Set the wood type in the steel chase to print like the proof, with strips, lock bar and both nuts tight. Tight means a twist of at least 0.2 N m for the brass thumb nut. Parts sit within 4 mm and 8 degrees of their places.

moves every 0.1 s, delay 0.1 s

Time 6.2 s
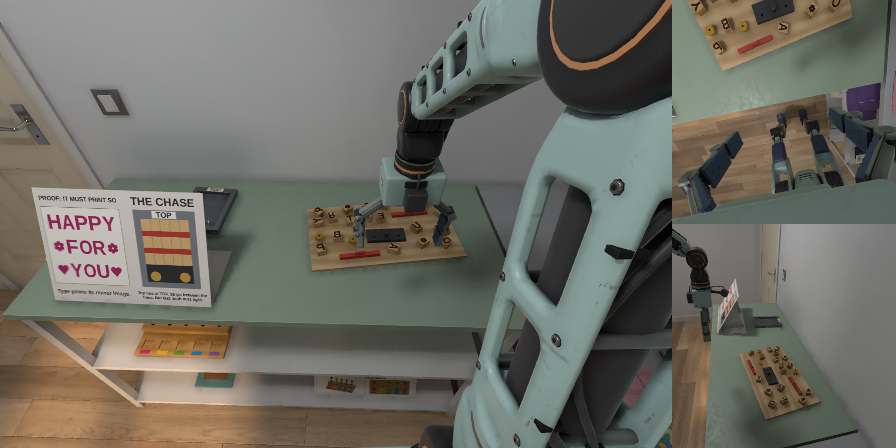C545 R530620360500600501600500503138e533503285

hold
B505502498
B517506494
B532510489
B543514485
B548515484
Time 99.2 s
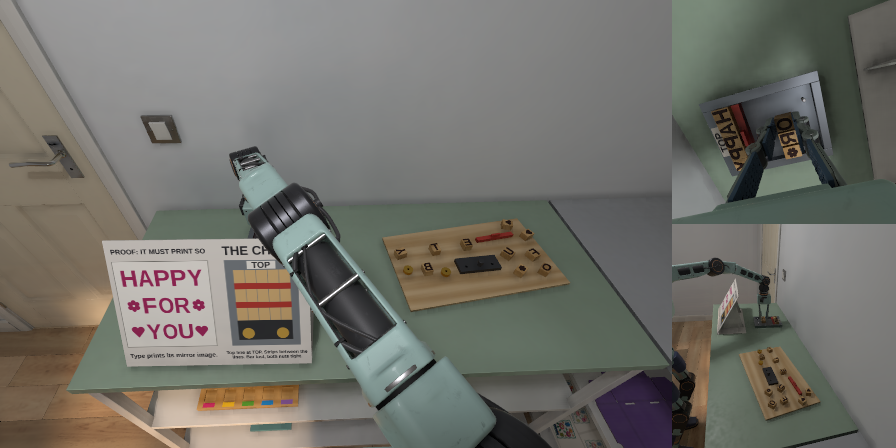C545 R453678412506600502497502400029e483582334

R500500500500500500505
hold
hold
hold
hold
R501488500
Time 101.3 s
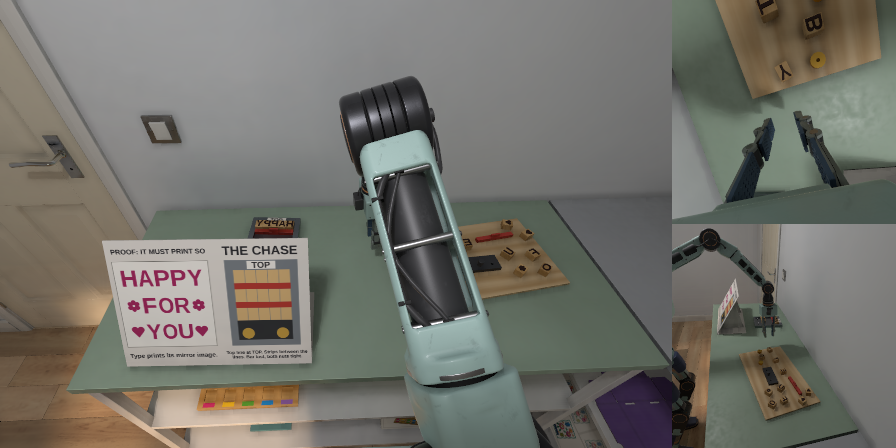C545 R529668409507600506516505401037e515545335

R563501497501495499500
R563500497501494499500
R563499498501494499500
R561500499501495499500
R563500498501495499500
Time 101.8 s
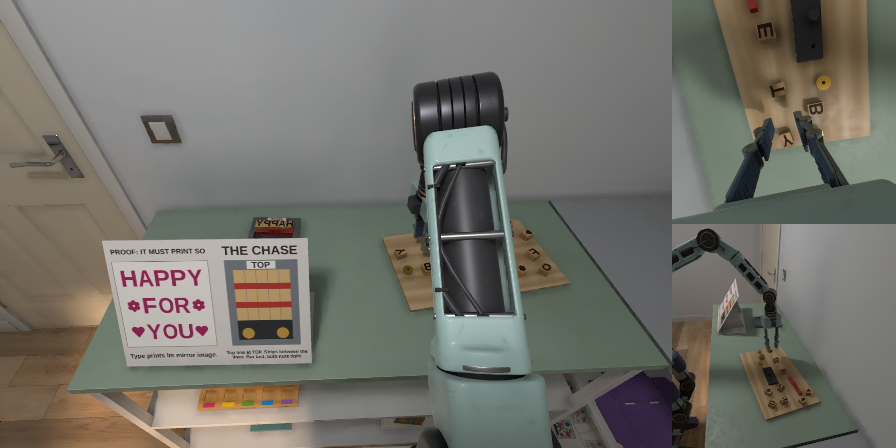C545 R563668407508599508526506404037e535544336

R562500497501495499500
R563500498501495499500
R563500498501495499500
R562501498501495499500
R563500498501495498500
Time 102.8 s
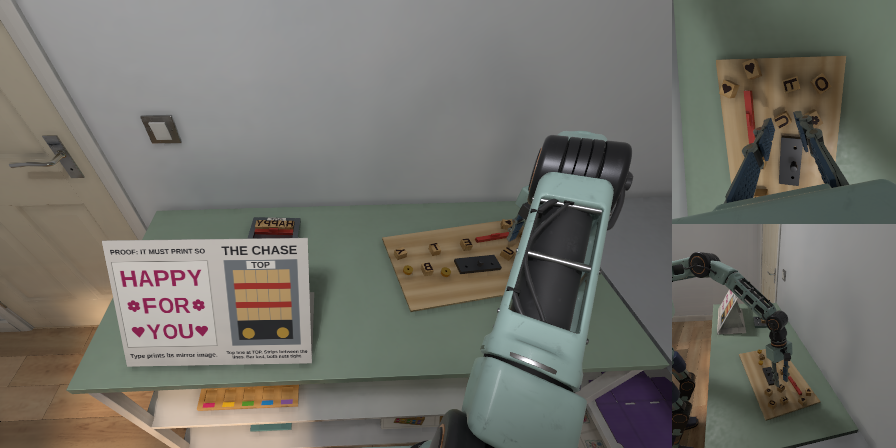C545 R630668405509599512543507410037e575563333

R525512499
R512509500
hold
hold
hold
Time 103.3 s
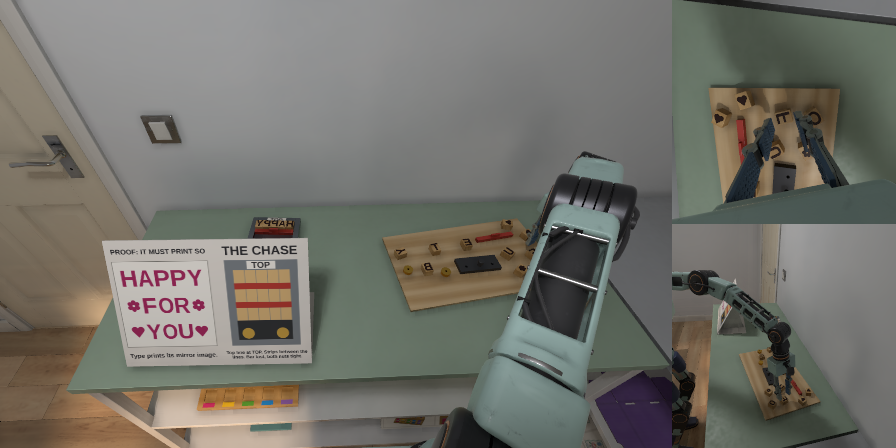C545 R643672404509599512544507411037e583575332

R501505502
R502510503
R502513503499500501500
R501511502
R501508501
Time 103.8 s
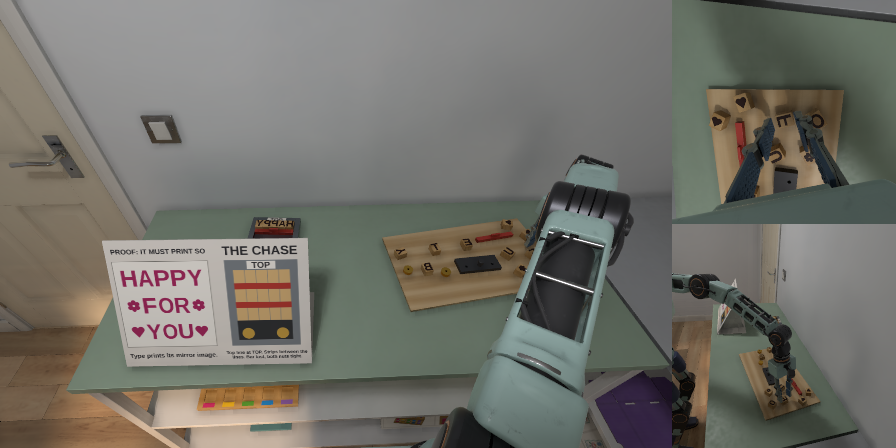C545 R643675405509599512544507410037e584580332

R500504501
hold
hold
R500500500
R500500500500500500485
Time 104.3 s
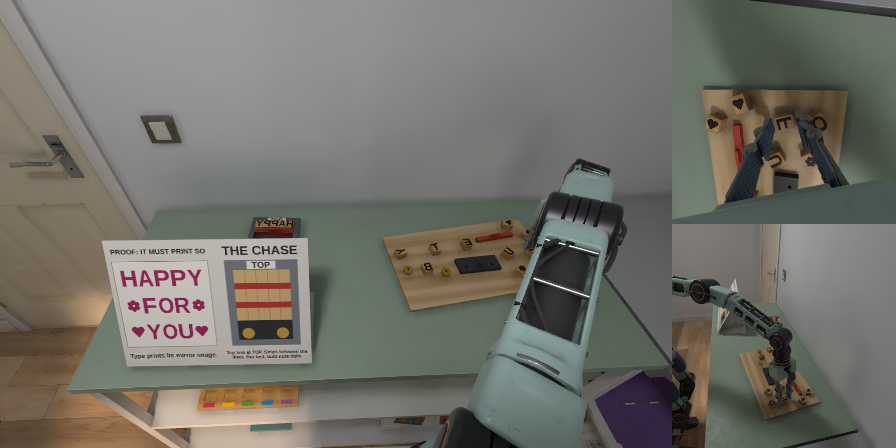C545 R643678406509599512544507410037e584583332

hold
hold
hold
hold
hold
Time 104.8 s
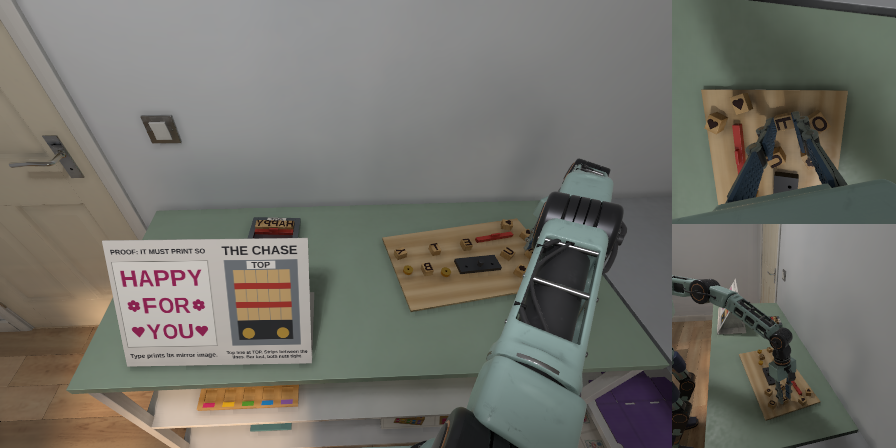C545 R643678406509599512544507410029e584583332

R500487500500500500504
R498475500
R484468501500501500500
R468472500
R452480501499502499500
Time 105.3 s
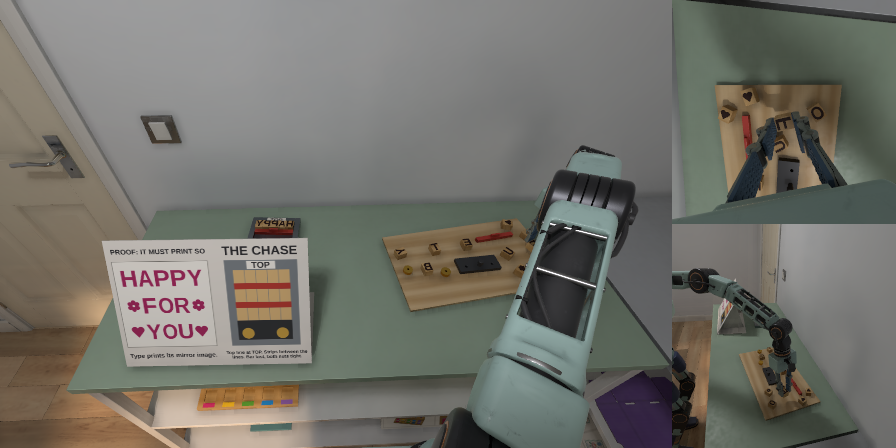C545 R639668406509599512543507410029e582573332

R443489501499503500500
R438495502499504500500
R438498501499505501500
R437500501499505501500
R438500502500505500500
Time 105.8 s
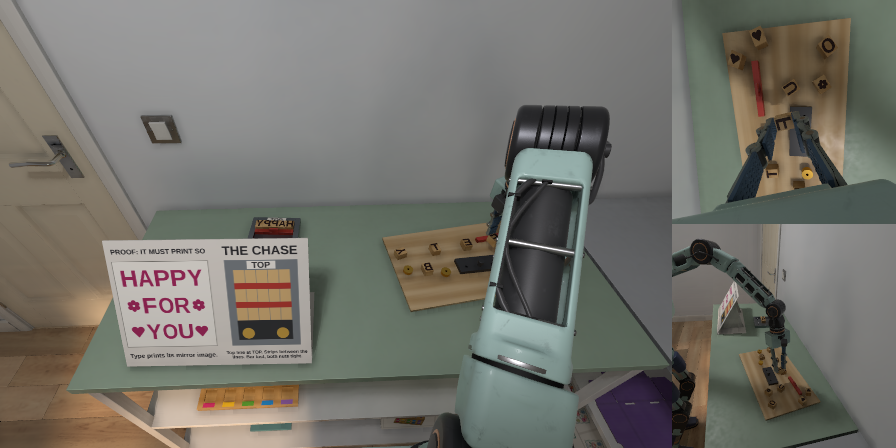C545 R608664407510599511537507407029e562551335

R437500502500506500500
R438500501499506500500
R438500502499505500500
R438500502499505500500
R437500502500505501500
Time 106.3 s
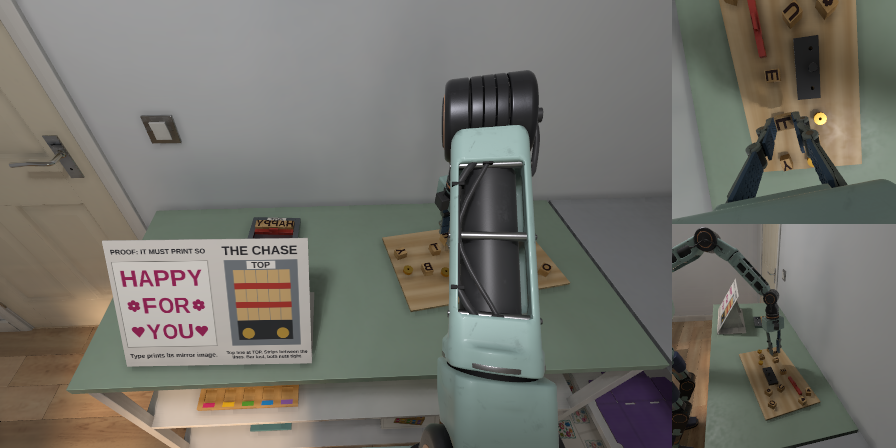C545 R574664408511599510527507404029e541543335

R439500501500505500500
R439500502500505500500
R438500502499506500500
R437500502499506500500
R438500502500505500500
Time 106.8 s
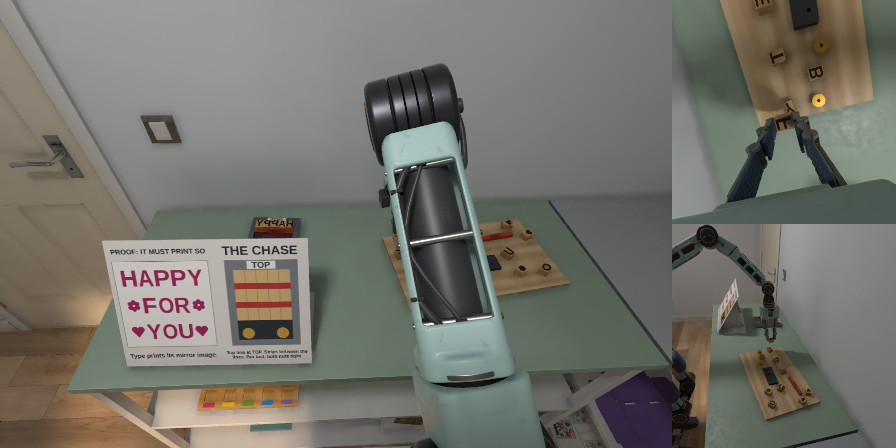C545 R540664409512599508517506402029e520542334

R439500502500505500500
R438500502500505500500
R437500502500505500500
R439501502501505500500
R438500502501505501500
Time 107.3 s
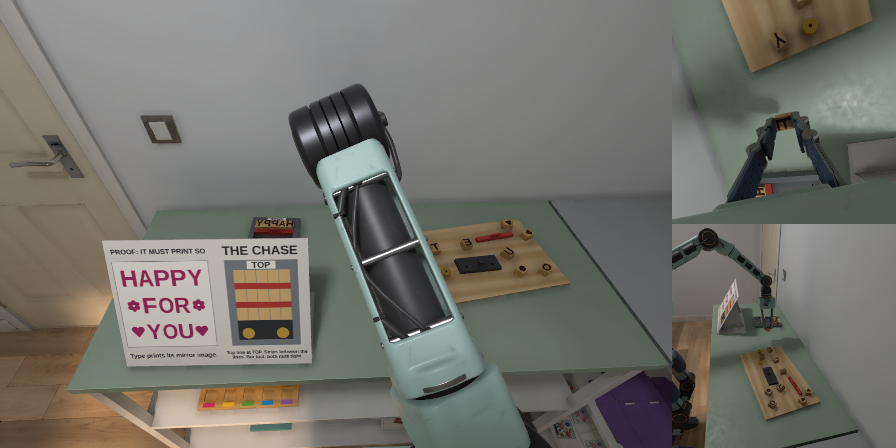C545 R506664410513599507508506400029e501546331

R437501502500505500500
R439501503500505500500
R439502503501504500500
R443504502501503501500
R449508501
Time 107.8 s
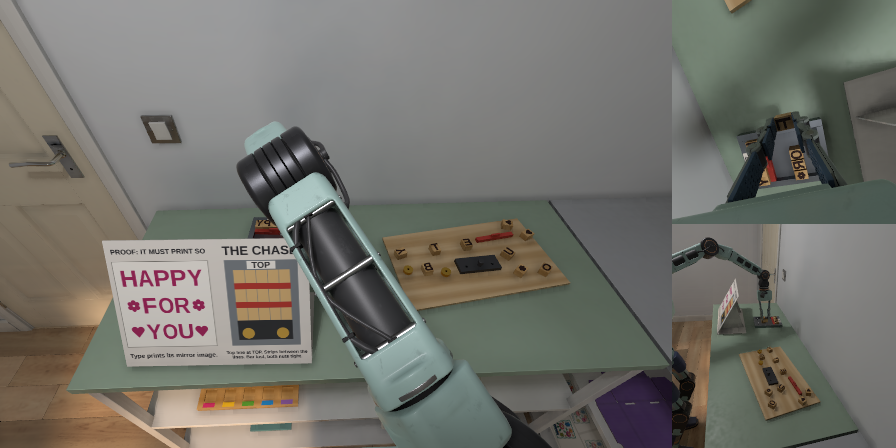C545 R472664411514599506499507400029e485558329

R465514501500501501500
R481518501
R492513501
hold
hold
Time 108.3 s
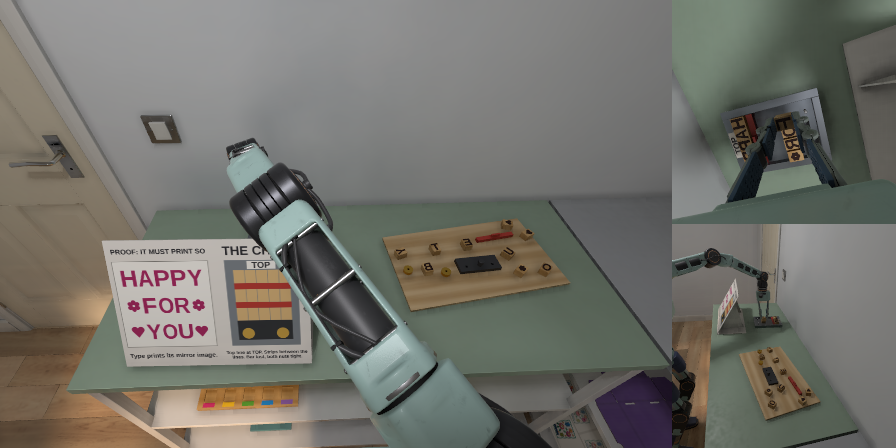C545 R459671411513599506497507400029e480571330

hold
hold
hold
R501503500500500499500
R501506501
R501510501500500499500
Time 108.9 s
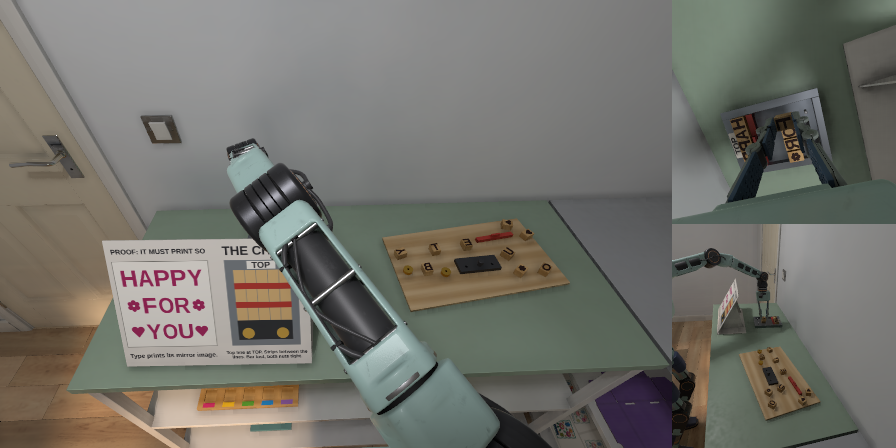C545 R459671411514599506497507400029e480571330

R501512500
R500514500
R500512500
R500508500
R500505500
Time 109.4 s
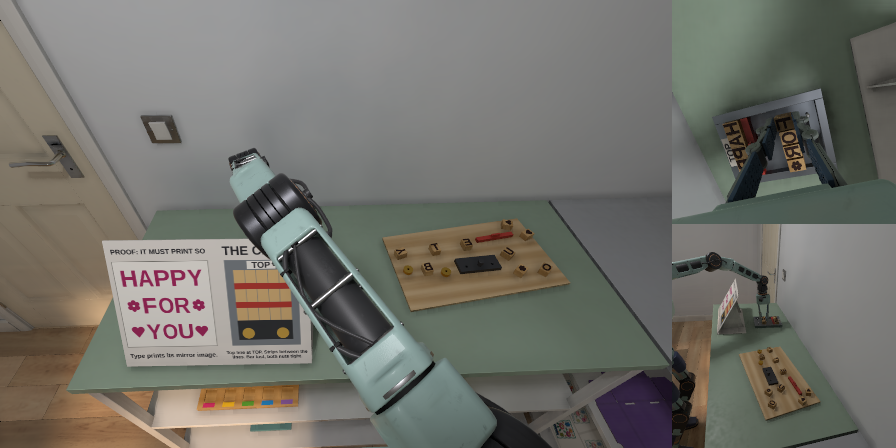C545 R459677411514599506497507400029e480576331

hold
hold
hold
R500500500500500500514
R500500500500500500505
hold
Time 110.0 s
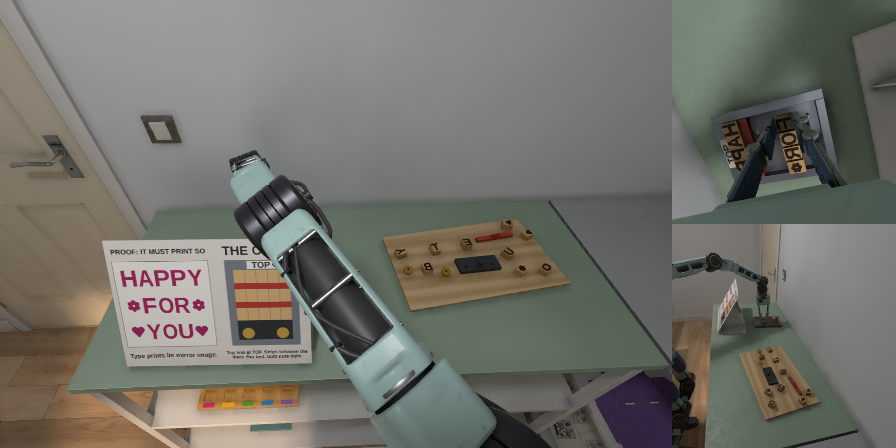C545 R459678411514599506497507400029e480577331

hold
hold
hold
R500488500
R503477499
R519475497
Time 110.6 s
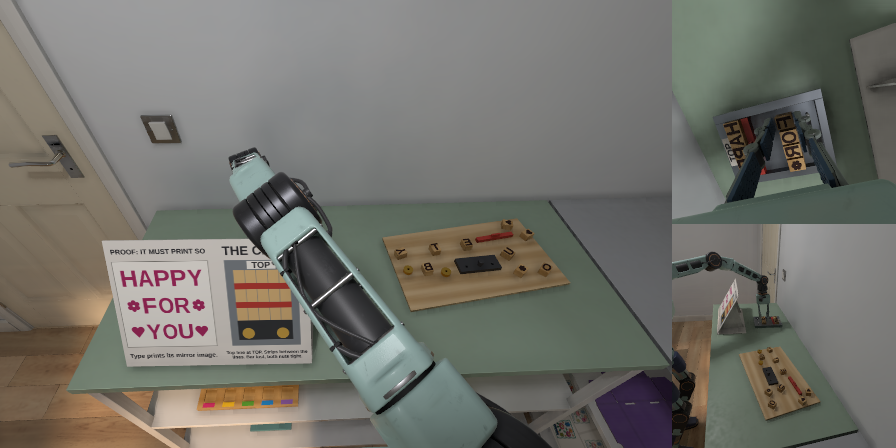C545 R459675411514599506497507400034e480576331

R538481495500502500503
R552488494500504501500
R559493493500506501504
R561497492500508502500
R560499493500509502500
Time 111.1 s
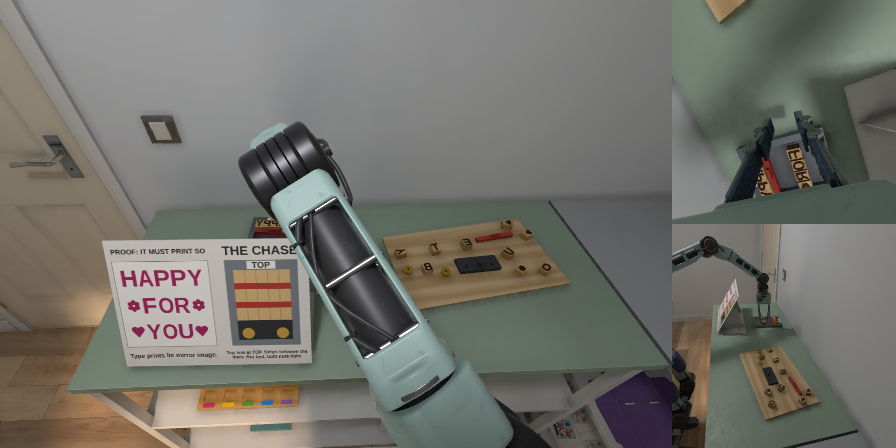C545 R483668408513599506490508401038e486556329

R560500493500509502500
R561500492499510502503
R560500492499510501500
R561500493500510501500
R560500493500509502500
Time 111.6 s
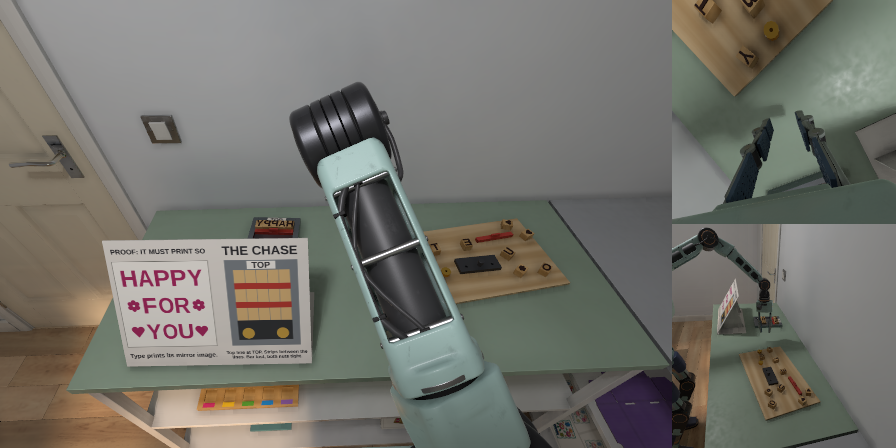C545 R516668404510599504473507404041e501546331

R561500493500509502500
R560500493500510502500
R560500493500510502500
R560500492499509501500
R560500492499509501500
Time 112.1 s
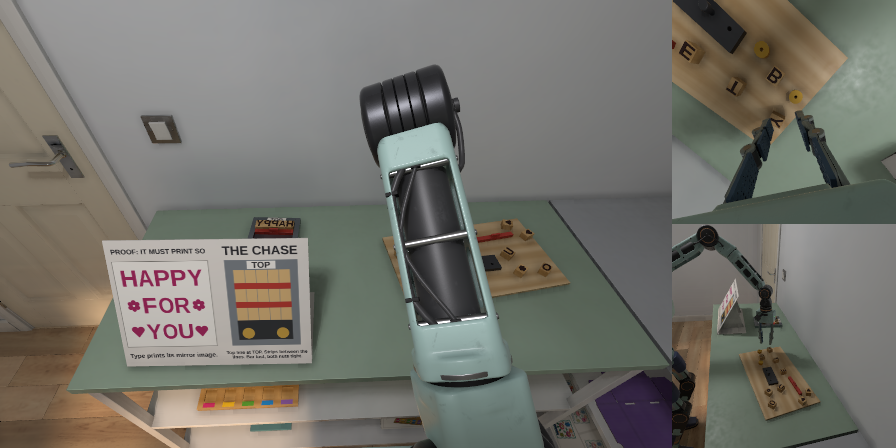C545 R549668401506600503456506411041e519542334

R560500493500510502500
R562500493500510502500
R560500493500509502500
R559500493500509501500
R561500493500510501500
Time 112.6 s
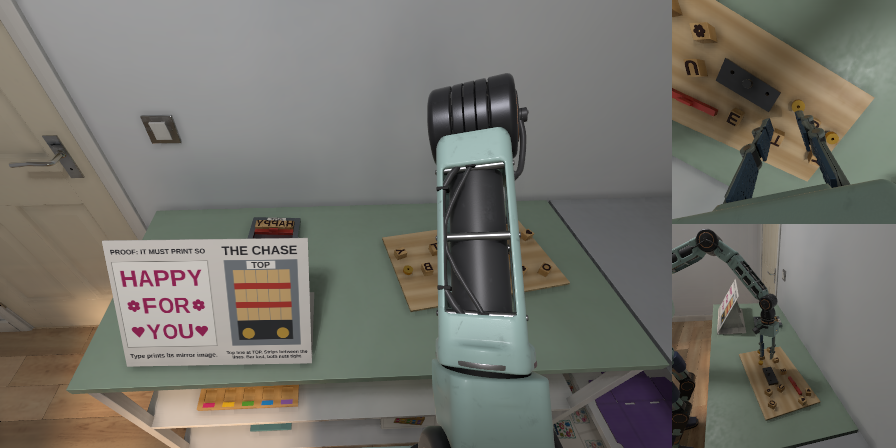C545 R583668397503600501440503420041e538545337

R560500494500510501500
R562501493499509501500
R561501493499508501500
R555503494500506501500
R549505494501504501500
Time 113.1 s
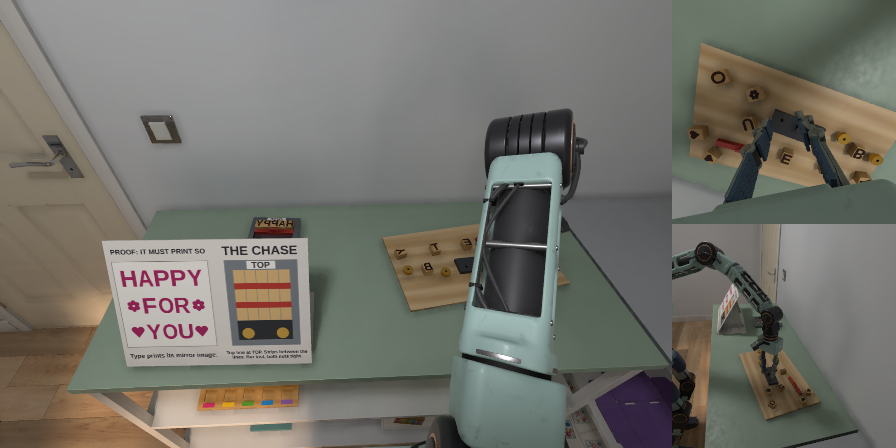C545 R612668393501600500429500430041e559555338

R537510495501502500500
R523513497
R510509500
R503503501
hold
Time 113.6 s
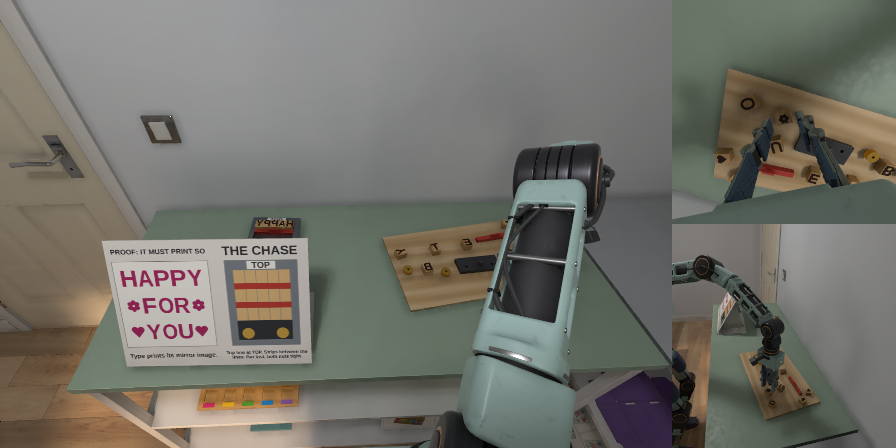C545 R629672391500600500426500433041e571565336

hold
R500505501500501500500
R500510502
R500513502500501500500
R500512501
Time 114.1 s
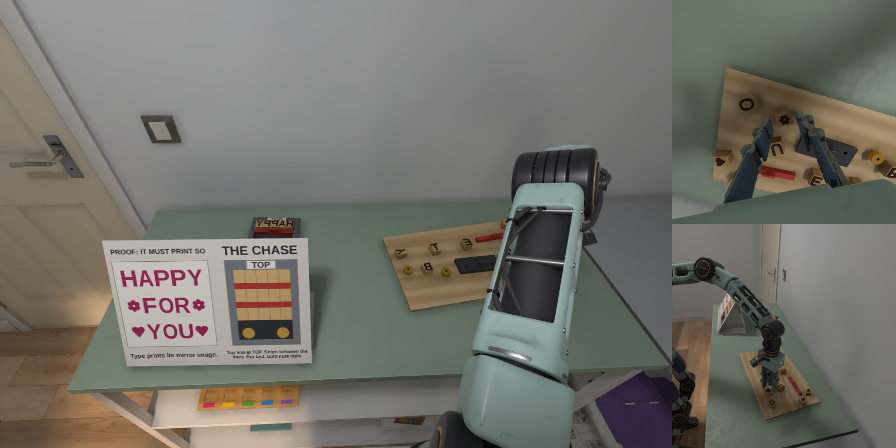C545 R629675392500600500425500433041e572567337

R500508500
R500505500
hold
hold
R501500500500500500480
hold
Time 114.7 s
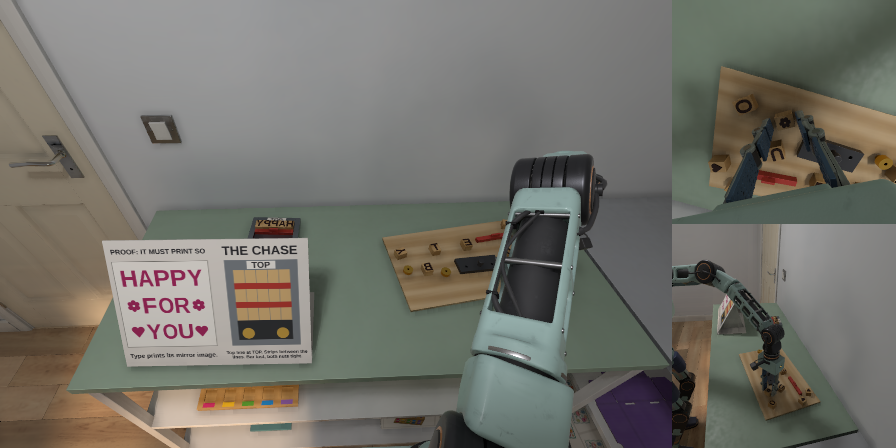C545 R629678392500600500425500434041e572570337

R500500499
hold
hold
hold
hold
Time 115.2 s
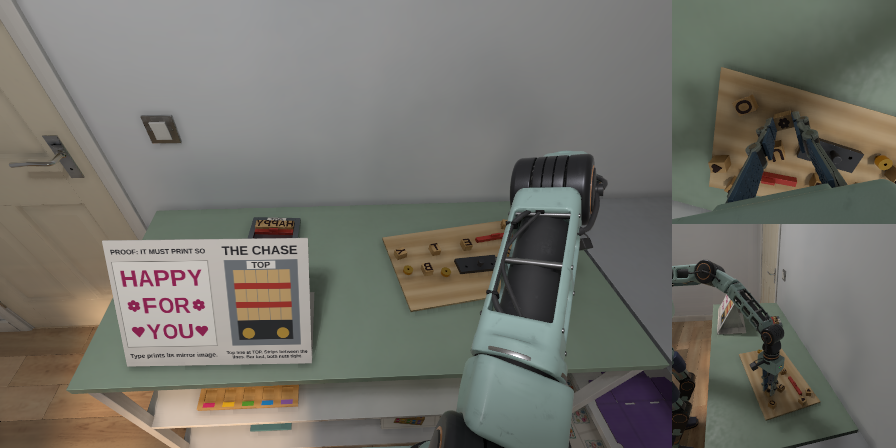C545 R629678392500600500425500434029e572569337

R500500501500500500504
hold
R500500500
hold
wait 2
R500487500
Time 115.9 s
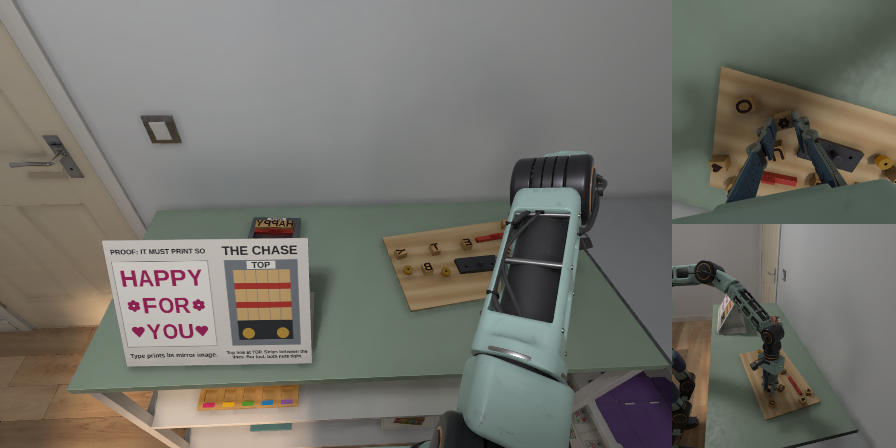C545 R629678392500600500425500434029e572570337

R497474500
R483467502500499500500
R466472504499498500500
R450480507499496500500
R440489507499493500500
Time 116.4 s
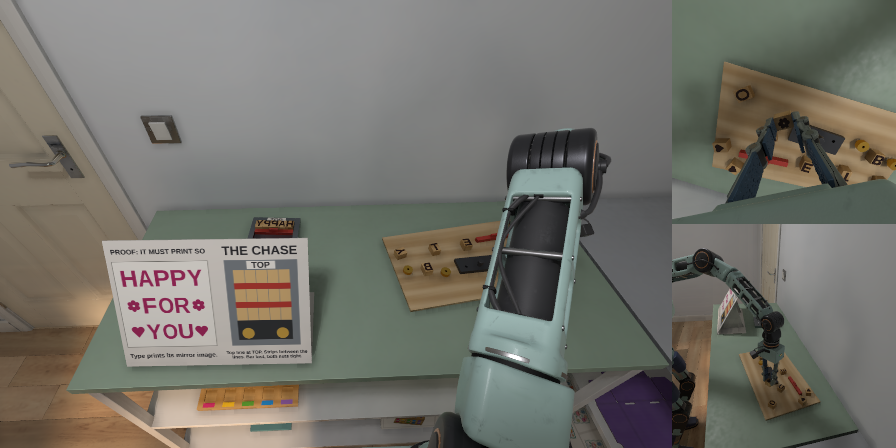C545 R622667393500600501426501433029e565558337

R436496507499491500500
R435499507499490500500
R436500508500489501500
R437500508500489501500
R436500507499490501500
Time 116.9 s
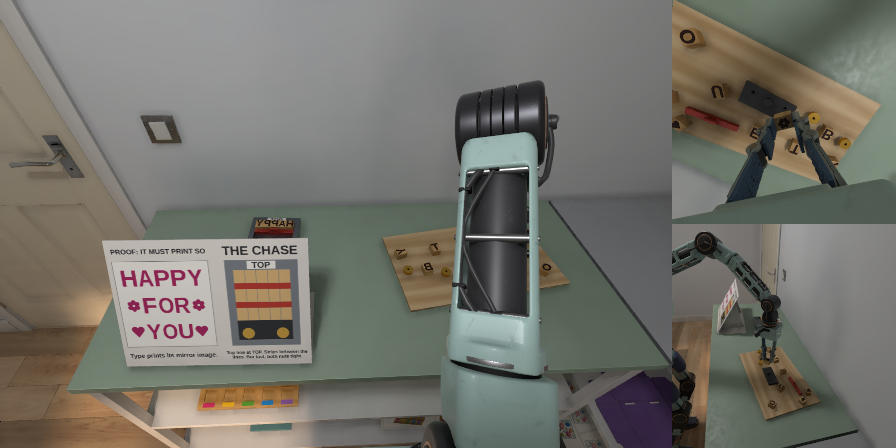C545 R589664397501600500438501421029e545546336

R435500508499490500500
R436500508500490500500
R435500508500489501500
R437500507500489501500
R437500508500490500500
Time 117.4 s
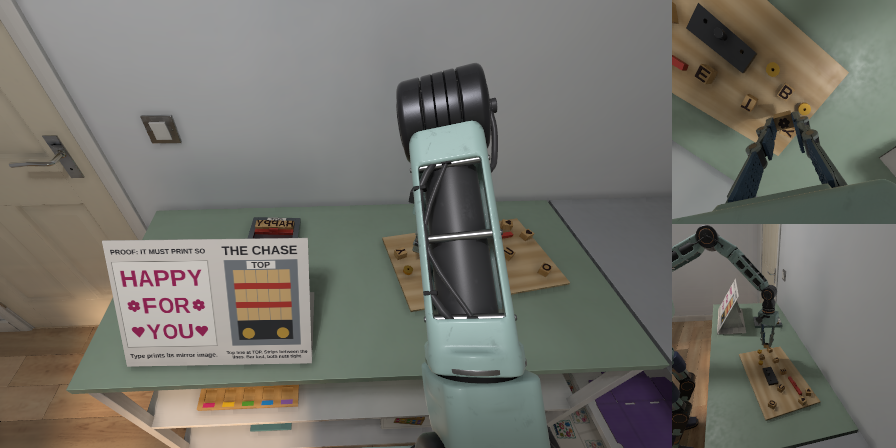C545 R554664401500600500455500411029e527542335

R436500508500490500500
R436500507500489500500
R436501508500489501500
R436500508500490501500
R436500508500490500500
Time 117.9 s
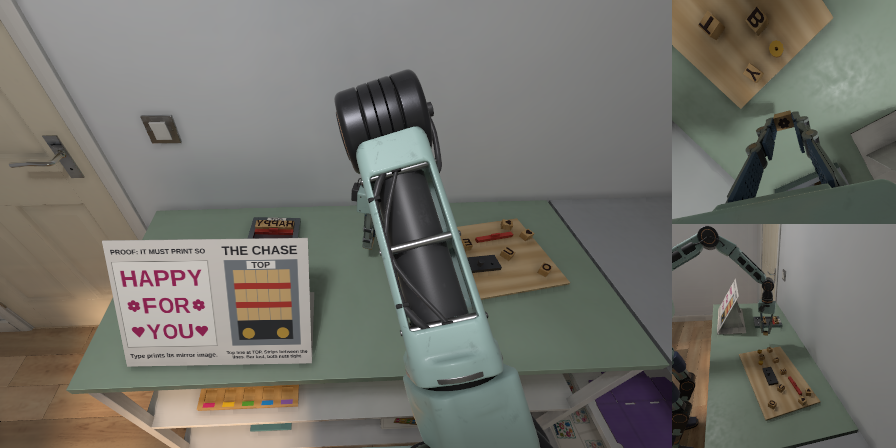C545 R519664405500600500473500404029e511544333

R436500508500489500500
R436501508501490501500
R436502508501491501500
R440505507500493500500
R448509507500495500500
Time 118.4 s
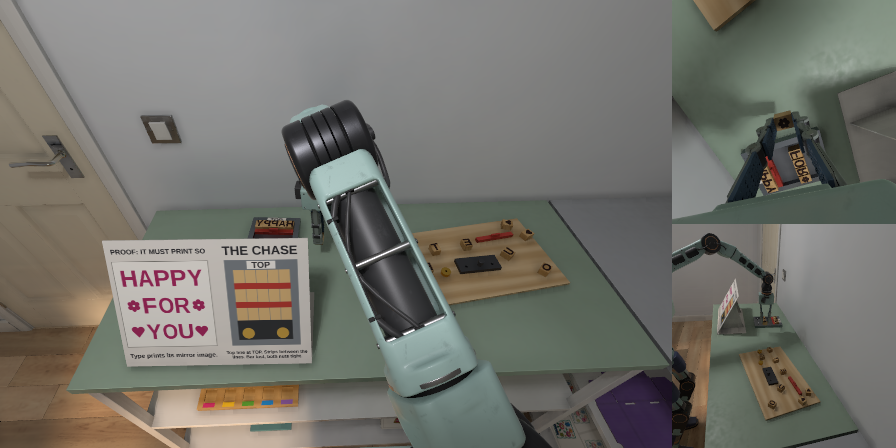C545 R484664409500600500492500400029e496553333

R464516505
R480519503501499501500
R492513501
R498504501
hold
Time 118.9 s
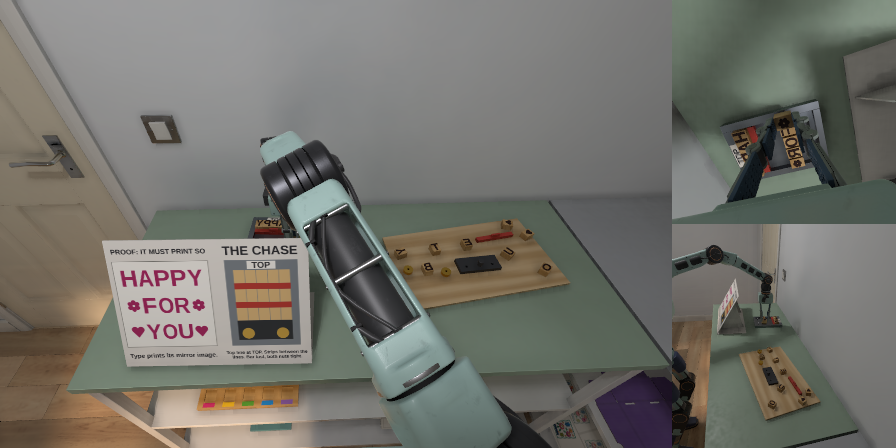C545 R467671411500600500497500400029e490565334

R501500500
hold
hold
R500502501
R499505501499499500500
R500508501
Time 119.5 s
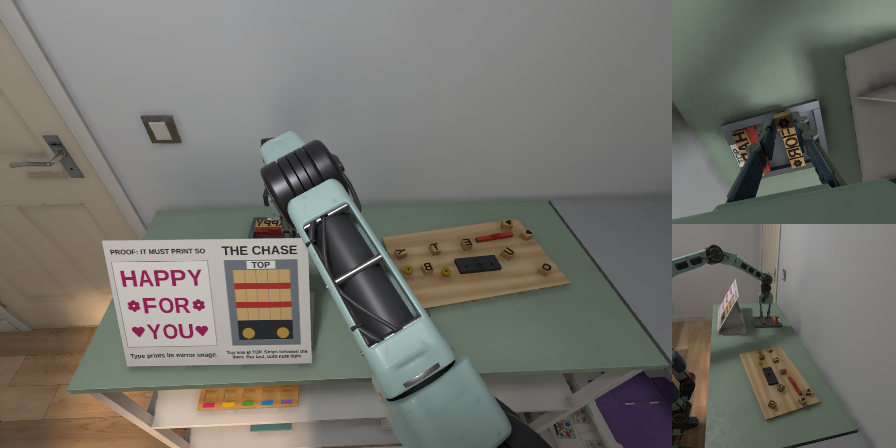C545 R467671411500600500496500400029e490565334

R500510500
R496507500501500500500
R492504500
R490501500
R491500500
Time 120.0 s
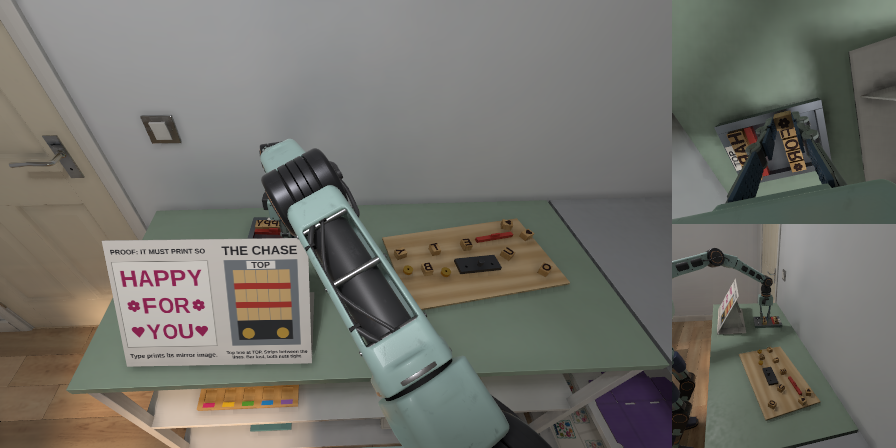C545 R465675412500600500497500400029e489569335

R494499500
R497500500
R498502501
R499504500
R500506500
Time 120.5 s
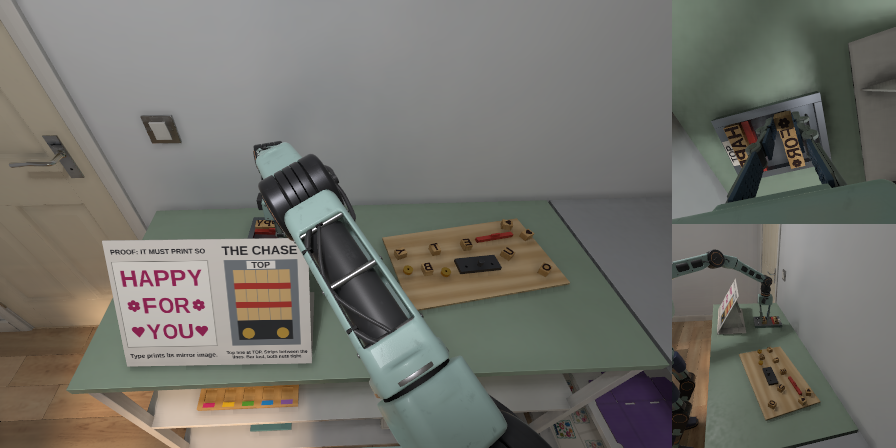C545 R462675412500600500497500400029e488571335

R500507500
R500507500
R500505500
R500503500
hold
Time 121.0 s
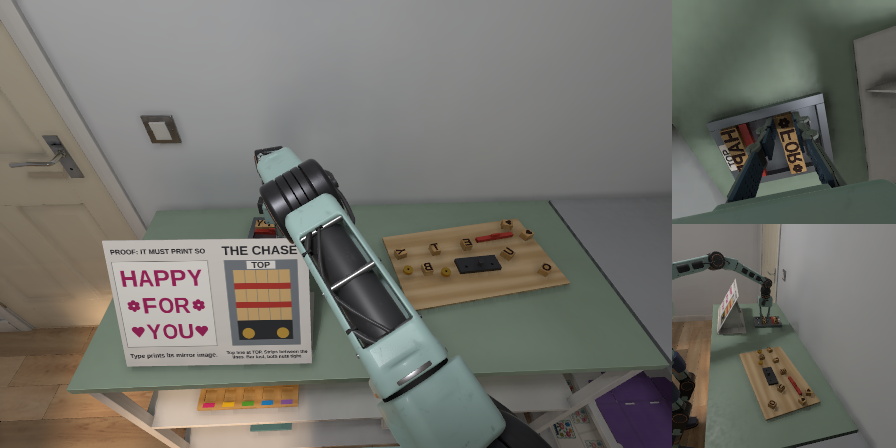C545 R462678412500600500497500400029e488573335

hold
R500501500500500500515
R500501500500500500505
hold
hold
hold
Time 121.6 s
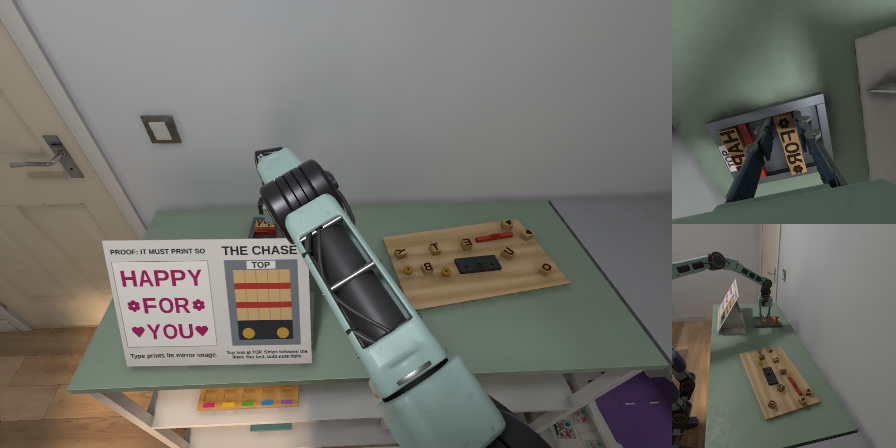C545 R462679412500600500497500400034e488573335

hold
R500487500
R504476500
R520473501500498500500
R539480502500495500503
R553488503501490500500
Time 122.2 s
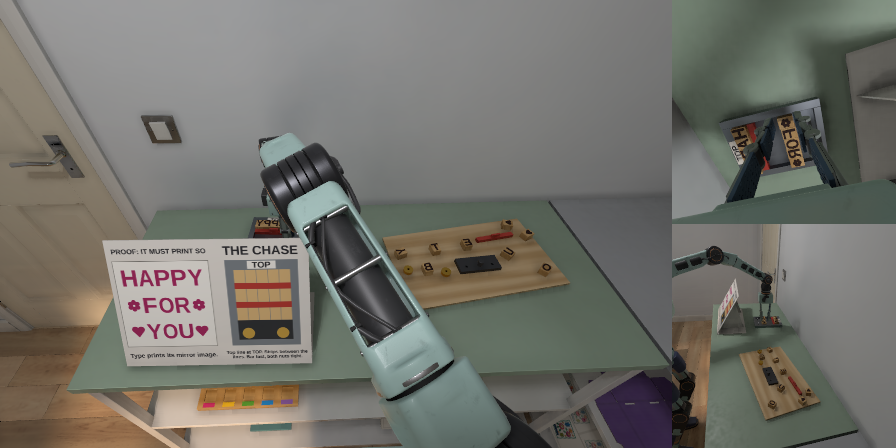C545 R468670412500600500500500400034e490566335

R560494503502484500500
R562498503503480500500
R562499503503478500504
R562499503503477500500
R563500503503476499500
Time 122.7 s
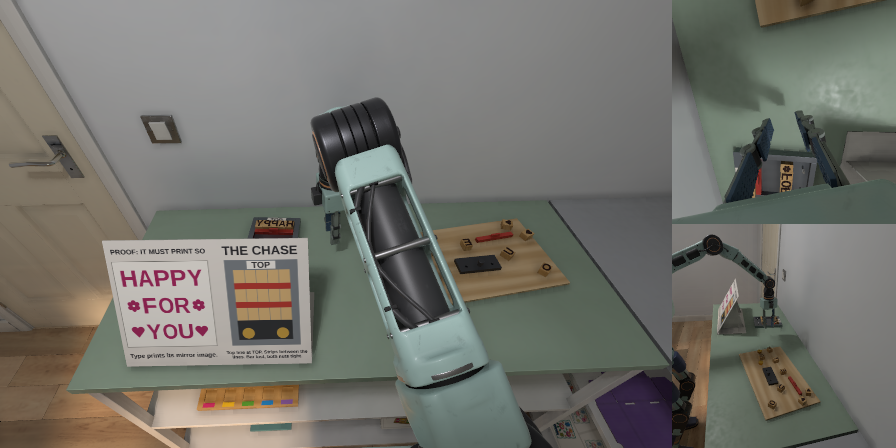C545 R501668414499600506533506406041e505552336

R561500503503477499500
R562500503504477499500
R563500503504477499500
R562500503504477498500
R562500504504477498500
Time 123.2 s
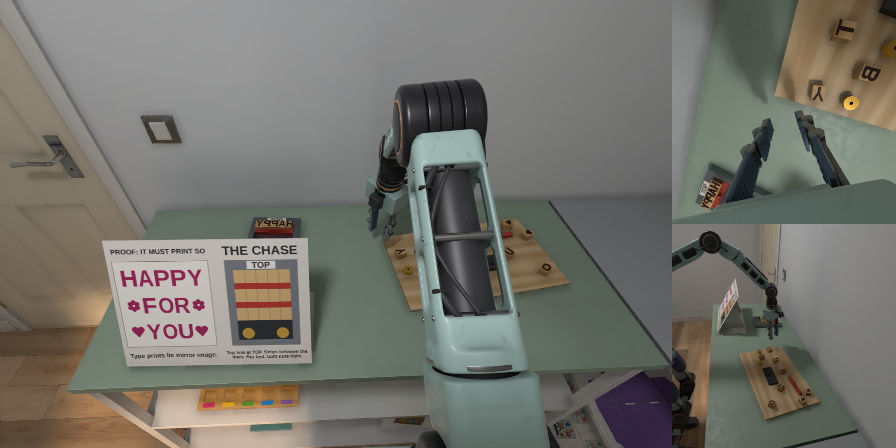C545 R534668416497599512569511429041e528546337

R562500504504477498500
R563500504504477497500
R562500503504477497500
R562500503505477497500
R563500504505477496500
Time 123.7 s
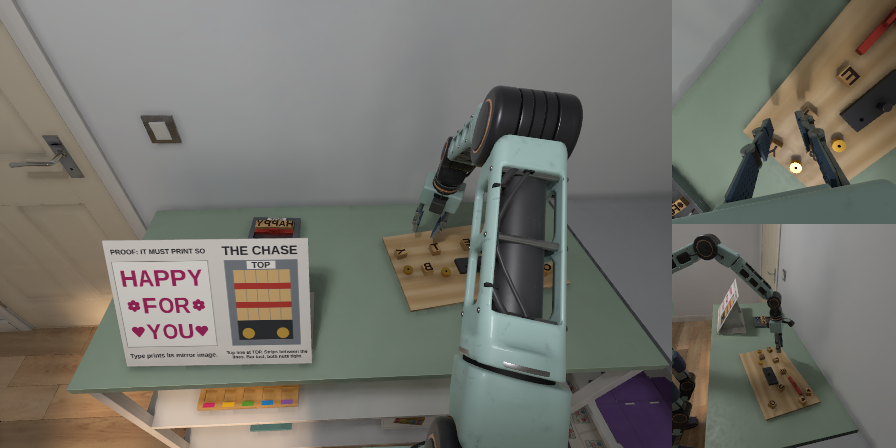C545 R568668417496598518593510465041e552547336

R562500504505477496500
R561500504505478496500
R563501503505478496500
R561502504504480496500
R558503504504484496500
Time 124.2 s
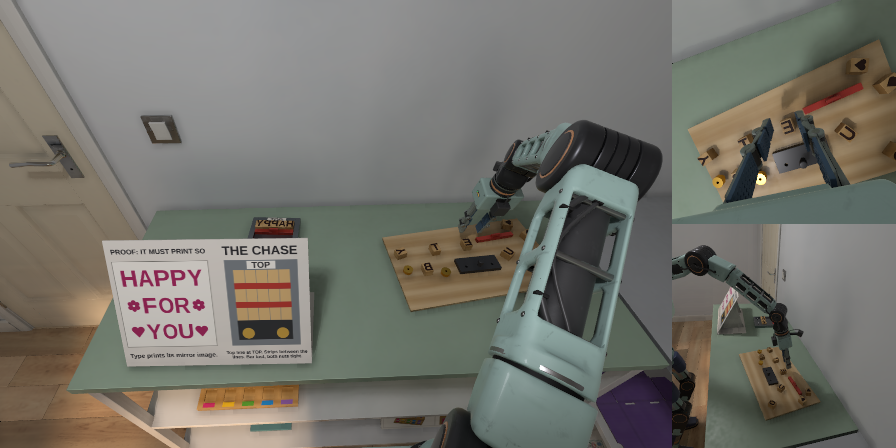C545 R602668419494597524600504507041e575556331

R551506503503490497500
R539511502502495498500
R524514502501498499500
R510509502
R503503501
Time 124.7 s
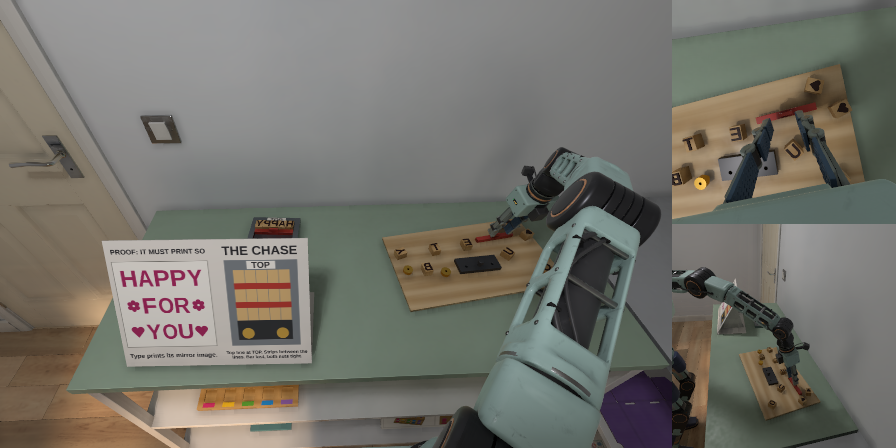C545 R623672420494596527598500521041e586574329

hold
hold
R500502499499500500500
R501505498
R500511500499500500500
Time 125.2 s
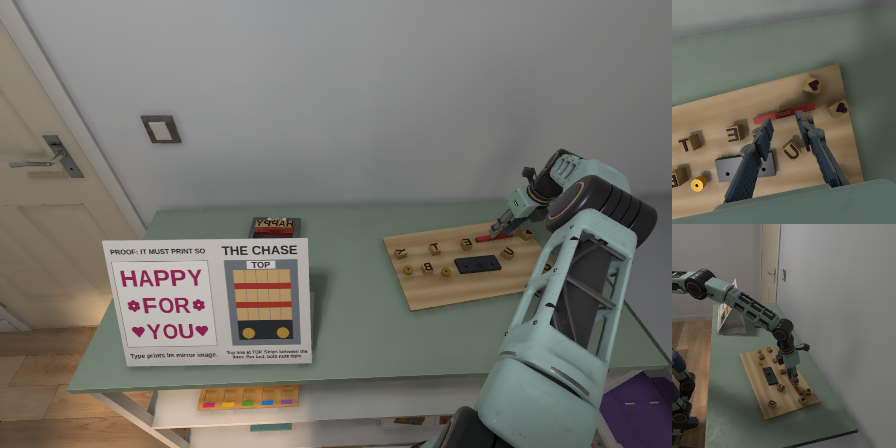C545 R623673420494596526598500520041e586576330

R499515503
R498513503
R500507502
hold
hold
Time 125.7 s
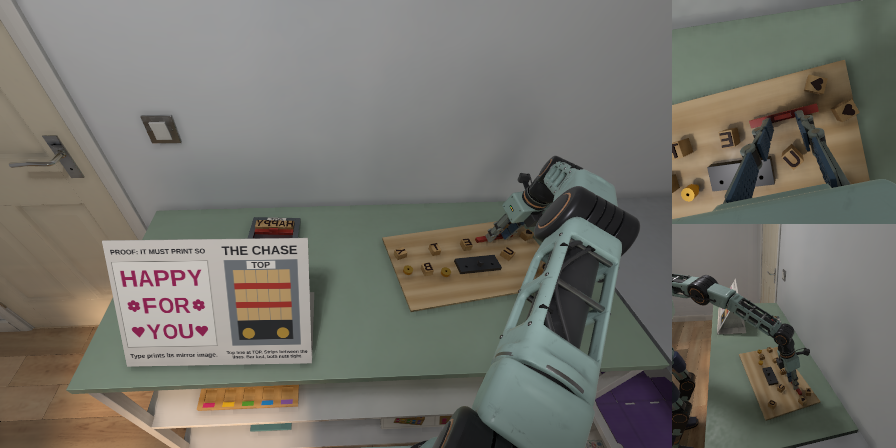C545 R623679421494597525598500520041e586582331

R500500500500500500479
hold
hold
hold
hold
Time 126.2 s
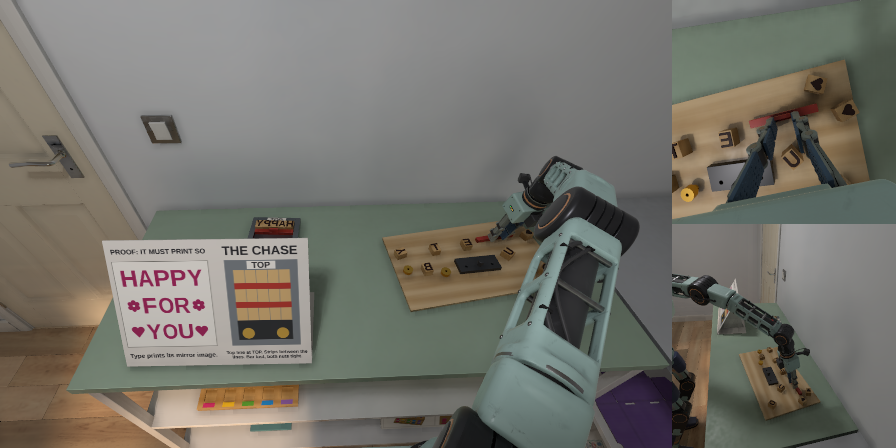C545 R623679421494597525598500520027e586582331

hold
hold
R500500500500500500504
hold
hold
hold
